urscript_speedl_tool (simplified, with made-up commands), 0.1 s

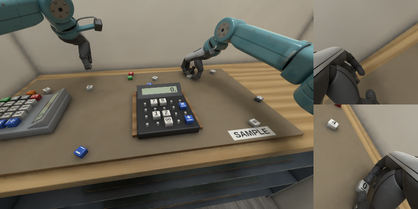R 151 267 511, 0 100 -1, -60 0 80, 11, tips 17 27 106, 18 63 108, 7 43 74. L -253 192 452, -1 100 -1, 34 -1 -94, 21, tips 17 -22 107, 17 -72 108, 6 -44 74. Base. Head 0 40. Camera 1142, 0 64 77, 100 0 0

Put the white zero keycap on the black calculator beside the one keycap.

right: speedl(in_tool([0.000, 0.000, 0.000, 0.00, 0.00, 0.00]), a=5)
right: rq_move(242)
right: set_thumb([0.002, 0.015, 0.000])
right: set_index([0.002, -0.014, 0.000])
right: set_middle([0.000, 0.000, 0.000])
left: speedl(in_tool([0.200, -0.050, 0.087, -0.02, 0.00, 1.76]), a=5)
left: rq_move(198)
left: set_thumb([0.000, 0.000, 0.000])
left: set_index([0.000, 0.000, 0.000])
left: set_middle([0.000, 0.000, 0.000])
set_base([0.000, 0.000, 0.00])
set_head([0.00, 0.00])
